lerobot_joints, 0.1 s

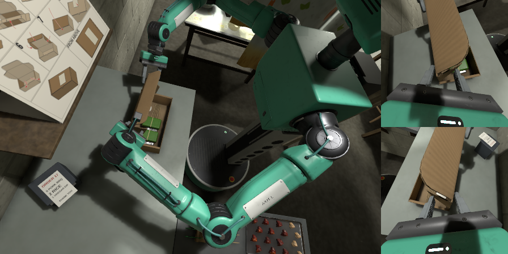R joints 80 49 -92 102 104 -47 -62, 604 -126 192, 12 63 -77, 94 16 28, 50. L joints 60 34 -56 82 98 -82 -88, 652 115 194, -11 -63 -77, -82 49 -29, 50. Torso joints 692. Base. Camera 594 409 876, -22 -41 -88, -97 4 23
{"right_j1.pos": 80.3, "right_j2.pos": 49.4, "right_j3.pos": -91.8, "right_j4.pos": 102.3, "right_j5.pos": 103.9, "right_j6.pos": -47.3, "right_j7.pos": -61.7, "right_grip.pos": 46, "left_j1.pos": 60.3, "left_j2.pos": 33.5, "left_j3.pos": -56.0, "left_j4.pos": 81.6, "left_j5.pos": 97.9, "left_j6.pos": -81.7, "left_j7.pos": -87.8, "left_grip.pos": 46, "t1.pos": 692.3, "forward.pos": 0.0, "left.pos": 0.0, "turn_left.pos": 0.0}

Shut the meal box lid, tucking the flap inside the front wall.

{"right_j1.pos": 79.0, "right_j2.pos": 49.4, "right_j3.pos": -91.9, "right_j4.pos": 103.9, "right_j5.pos": 101.6, "right_j6.pos": -46.2, "right_j7.pos": -70.3, "right_grip.pos": 45, "left_j1.pos": 58.4, "left_j2.pos": 34.3, "left_j3.pos": -55.7, "left_j4.pos": 83.9, "left_j5.pos": 97.0, "left_j6.pos": -80.7, "left_j7.pos": -97.6, "left_grip.pos": 45, "t1.pos": 691.9, "forward.pos": -0.2, "left.pos": 0.0, "turn_left.pos": 0.0}
